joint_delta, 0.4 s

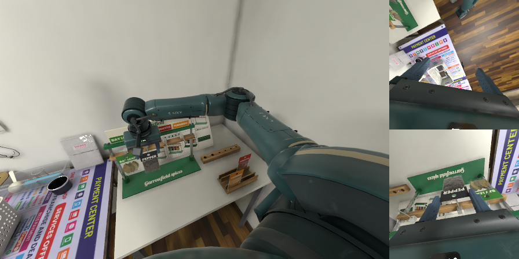R joints 90 30 -90 97 -101 87 -102, 506 -106 232, 20 -3 -98, 19 98 1, 68. L joints 163 53 -125 95 -48 115 -99, 336 318 553, 0 1 -100, -68 73 1, 110. Torso joints 441. Base. Head -35 35. Camera 101 -50 605, 67 -46 -58, -57 -82 0

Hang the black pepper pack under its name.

R495486498445498487456498 E501500
